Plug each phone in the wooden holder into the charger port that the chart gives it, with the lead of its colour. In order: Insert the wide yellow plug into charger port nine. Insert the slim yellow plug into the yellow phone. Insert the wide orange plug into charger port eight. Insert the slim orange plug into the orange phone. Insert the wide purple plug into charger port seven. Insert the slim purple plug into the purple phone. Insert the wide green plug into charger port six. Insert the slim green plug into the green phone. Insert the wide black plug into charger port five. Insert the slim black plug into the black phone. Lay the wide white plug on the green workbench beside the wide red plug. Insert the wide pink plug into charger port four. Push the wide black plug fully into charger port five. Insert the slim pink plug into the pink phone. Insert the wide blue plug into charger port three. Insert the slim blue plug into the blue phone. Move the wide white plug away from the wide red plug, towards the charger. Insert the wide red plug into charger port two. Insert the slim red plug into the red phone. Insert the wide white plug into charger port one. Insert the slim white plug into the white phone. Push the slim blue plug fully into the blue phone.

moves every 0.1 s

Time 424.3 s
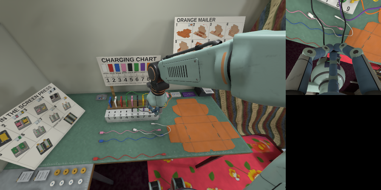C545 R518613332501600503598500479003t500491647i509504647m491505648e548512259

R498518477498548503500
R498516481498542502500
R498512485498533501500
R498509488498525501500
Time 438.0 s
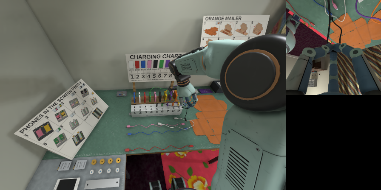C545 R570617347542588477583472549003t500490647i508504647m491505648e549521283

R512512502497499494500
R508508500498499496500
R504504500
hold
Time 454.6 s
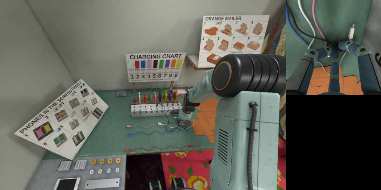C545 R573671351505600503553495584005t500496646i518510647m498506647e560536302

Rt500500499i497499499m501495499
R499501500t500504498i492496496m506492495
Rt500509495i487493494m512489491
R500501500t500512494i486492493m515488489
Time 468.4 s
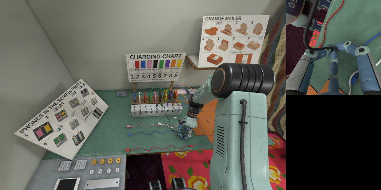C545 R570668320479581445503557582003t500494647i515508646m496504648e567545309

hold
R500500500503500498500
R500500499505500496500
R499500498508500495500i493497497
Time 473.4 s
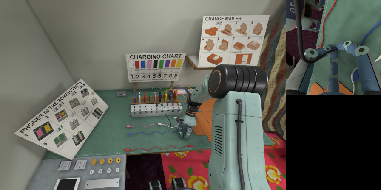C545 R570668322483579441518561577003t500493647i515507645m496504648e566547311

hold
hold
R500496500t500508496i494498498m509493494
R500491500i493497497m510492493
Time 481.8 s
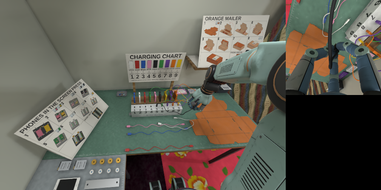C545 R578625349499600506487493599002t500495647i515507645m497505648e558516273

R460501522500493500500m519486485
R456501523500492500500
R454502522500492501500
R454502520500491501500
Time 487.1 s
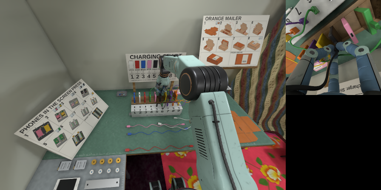C545 R539636397504600500455501589002t500495647i515507645m497505647e545549313

R499496500
hold
R500499500
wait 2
R500501500
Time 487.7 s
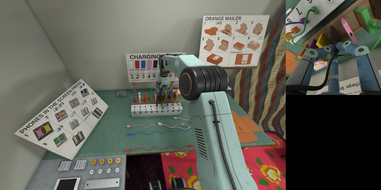C545 R538635397504600501455501589002t500495647i515507645m497505647e544549313

R500502500
R500503500
R500503500
R500503500
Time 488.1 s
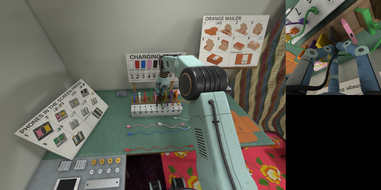C545 R538636397504600500455501589002t500495647i515507645m497505647e544549313

R500502500
hold
R500501500
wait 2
R500498500
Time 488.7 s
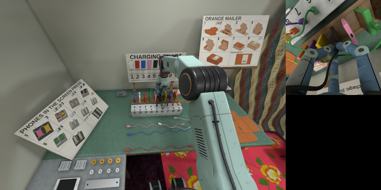C545 R539636397504600500455501589002t500495647i515507645m497505647e544549314

R500496500
hold
R499498500
R499500500
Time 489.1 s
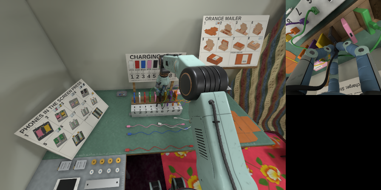C545 R538635397504600501455501589002t500495647i515507645m497505647e544549313

R500502500
R500503500
R500502500
R500502500
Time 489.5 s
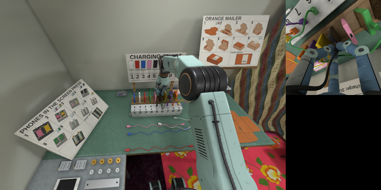C545 R538636397504600500455501589002t500495647i515507645m497505647e544549313

R500503500
hold
hold
R500498500
R500495500
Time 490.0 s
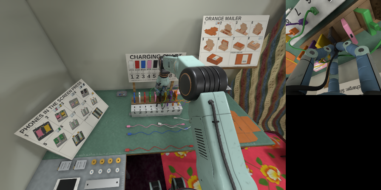C545 R538637397504600500455501589002t500495647i515507645m497505647e544549314

R501494500
R501494500
R501496500
hold
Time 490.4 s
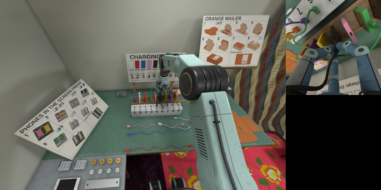C545 R539634397504600501455501589002t500495647i515507645m497505647e544549313

hold
R500503500
R500505500
R500505500
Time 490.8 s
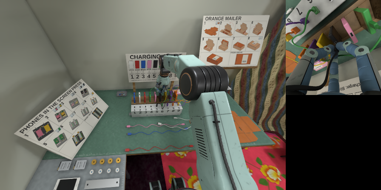C545 R539635397504600500455501589002t500495647i515507645m497505647e544549313

R500503500
R500503500
R500503500
R500502500
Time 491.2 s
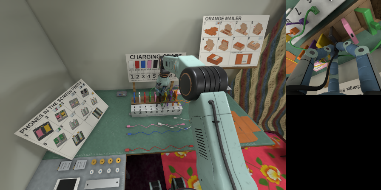C545 R539637397504600501455501589002t500495647i515507645m497505647e544549314

R500502500
R500502500
R500502500
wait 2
R500502500500496500500t500518489i479490488m523484481
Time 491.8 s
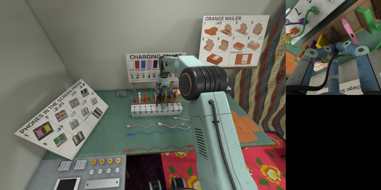C545 R539637397504600501454501589002t500495647i515507645m497505647e544549314

R500502501500492500500t500519488i478489487m524483480
R500502501499491500500m524483479
R500502501499493500500i478489486
R499503500500502500500
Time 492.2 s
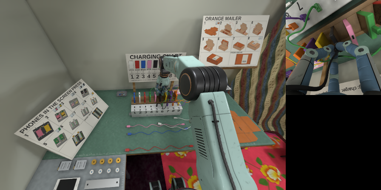C545 R539637397504600501446502584001t500495646i514506645m497504647e545550314

R499503499500512500500
R500502499500516500500
R500503500500515500500
R500503500500503500500
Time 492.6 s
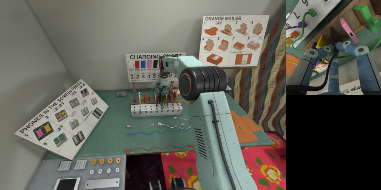C545 R539637397504600500463501593001t500495646i514506645m497504647e544550314

R500503500500492500500i478490487
R500503501500492500500
hold
hold
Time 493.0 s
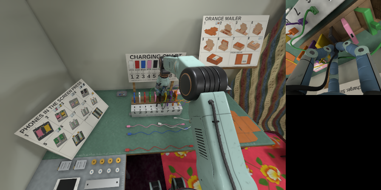C545 R539637397504600501455501589001t500495646i514506645m497504647e545550314

hold
R500502500499506500500
R500502499499513500500
R499502499500516500500
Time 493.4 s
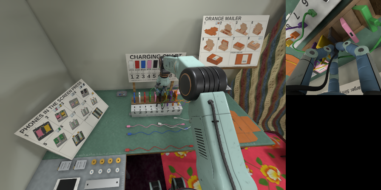C545 R539637397504600500466502594001t500495646i514506645m497504647e545550314

R499502499500516500500
R499503500500515500500
R500503500500513500500
R500503500500504500500
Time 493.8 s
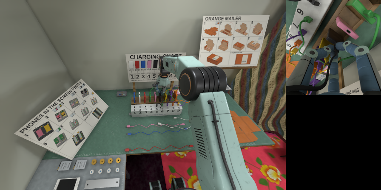C545 R538637396504600499485501599001t500495646i514506645m497504647e544550314

R500504500500495500500
R500504500500494500500
hold
hold
hold
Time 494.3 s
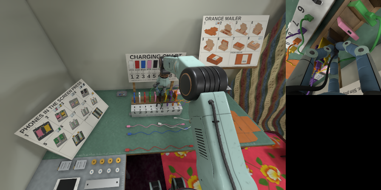C545 R539637396503600500479501598001t500495646i514506645m497504647e545550314

Rt500524483i473487481m529480472
Rt500526482i471486479m531480470
R499504501499496499500m531479470
R500505501499494499500
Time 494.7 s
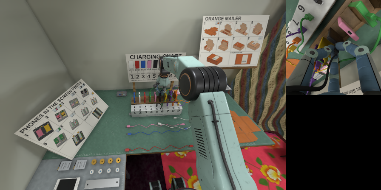C545 R538637397504600500477501597001t500496646i514506644m497505647e544550314

R500505500500501500500i471486479
R499505500499508500500
R499505501498504500500
R500505501497497500500
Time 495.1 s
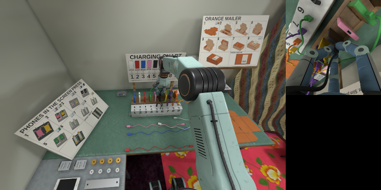C545 R538638397504600499480502598001t500496646i515505644m498505647e544551315

R500506500501497500500
R500506499505499500500
R500505498502500500500
R499505500498500500500
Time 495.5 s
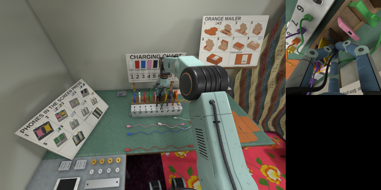C545 R539638397503600501478500597001t500496646i515505644m498505647e545549314

hold
hold
hold
R500506500499497501500t500527480i469485476m532478466
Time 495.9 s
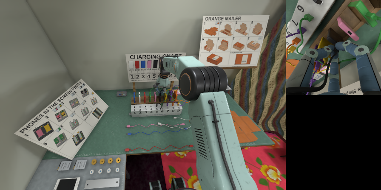C545 R538638397503600500477500597001t500496646i515505644m498505647e544550314

R501506501499496502500i468485476m533478466
R499506500499502499500
R498506500499508495500
R498507501497504497500
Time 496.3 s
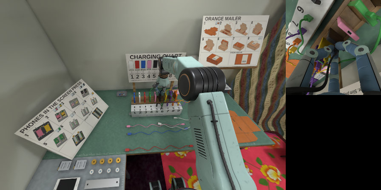C545 R538638397506600499481502598001t500496646i515505644m498505647e544550315

R500507501496497501500
R501507500501495502500t500527480
R500508498506496501500
R499507498503501500500m533477466
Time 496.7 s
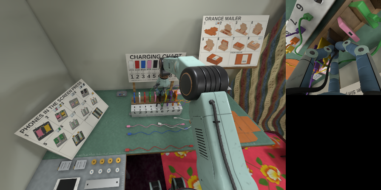C545 R539639397503600503475498597001t500496646i515505644m498505647e545549314

R499505500498506499500
R500505501497503500500
R500505500498498500500
hold
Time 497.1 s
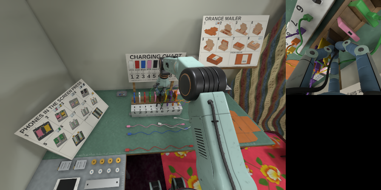C545 R539639397504600500478501597001t500496646i515505644m498505647e544550314

R499505500
hold
hold
R500505500499499500500
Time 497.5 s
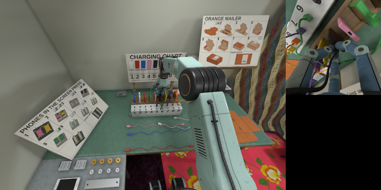C545 R538639397504600500478501597001t500496646i515504644m498505647e544550315

R500506500499498500500
R500506500500500500500
hold
hold
R499504500m532478466
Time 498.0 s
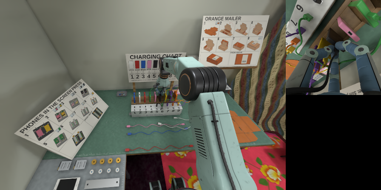C545 R539639397503600500477501597001t500496646i515504644m498505647e545550315

R499502499t500516488i475490485m522483478
Rt500496497i492499497m500496494
R500501500t500482501i504506502m483506500
Rt500481502i506508502m481508501
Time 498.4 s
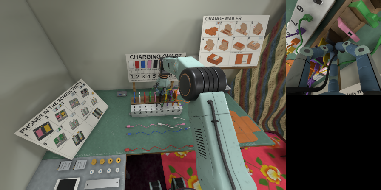C545 R539639396503600499477501597012t500486645i515507645m491506645e545550314

R500500500t500484502i508509503m483509502
R500498500t500493500i505505501m491504501
R500495500t500499500i502501500m497501500
R500490500i500499500
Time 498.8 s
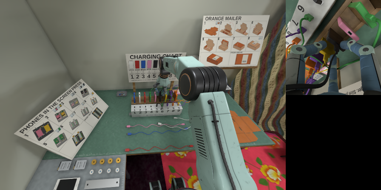C545 R539637396504600499477501597033t500475647i521513647m479512647e545550314

R499486500
R497481500
R495479499
R496486499
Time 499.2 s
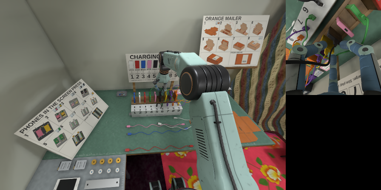C545 R537629396504600500477501597032t500476647i521512647m479512646e544548312

hold
hold
hold
R500500500
hold
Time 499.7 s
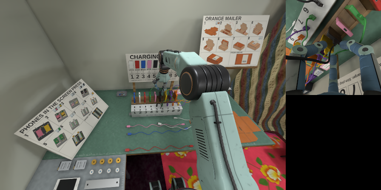C545 R537629396504600500477501597032t500476647i521512647m479512646e544548312

R501493500
R502479500
R503464501
R503451501
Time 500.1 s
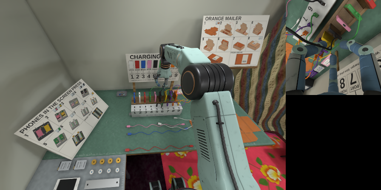C545 R538617397503600500477501597032t500476647i521512647m479512646e544546311

R500449491
R495460474
R490475459500501501500
R486492450500501502500
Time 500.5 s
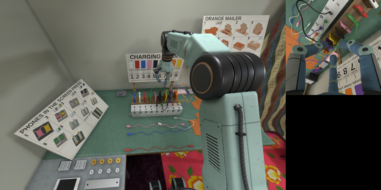C545 R536603386503600500478500597032t500476647i521512647m479512646e545534300

R485501445500500502500
R484505443500500503500
R488513446500500503500
R495527454500500503500
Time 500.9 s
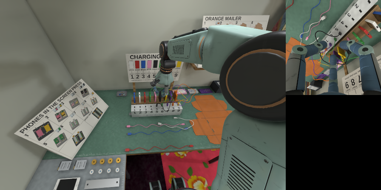C545 R529606363499600502478498597032t500476647i521512647m479512646e546519280

R503541465500501503500
R508550474499501503500
R511554480500500503500
R512555483500500503500
